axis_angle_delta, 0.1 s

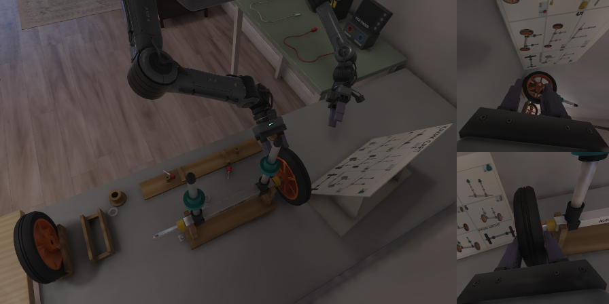R 558 -45 152, 87 -5 -50, -5 -100 1, 44. L 515 253 117, 67 -69 -27, 24 -14 96, 44. Base. Camera 853 -444 885, -45 30 -84, 49 87 4

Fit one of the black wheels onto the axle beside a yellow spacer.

right position: 0.0 -1.1 0.1; rotation: -0.62 -0.07 -0.78 0.7; gripper: 3.4
left position: 0.0 0.0 0.0
base: 0.0 0.0 0.0
